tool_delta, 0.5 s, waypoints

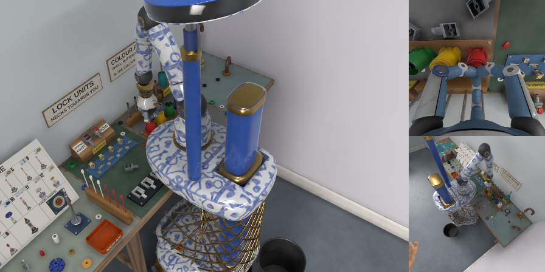R -254 1287 1349, 0 100 0, -91 0 -41, 0, tips 0 -8 132, 6 3 133, -6 2 133. Base. Camera 1376, 0 72 69, 100 0 0

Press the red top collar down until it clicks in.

R500500515500500500500t500502499i495498498m505498498 B500500500
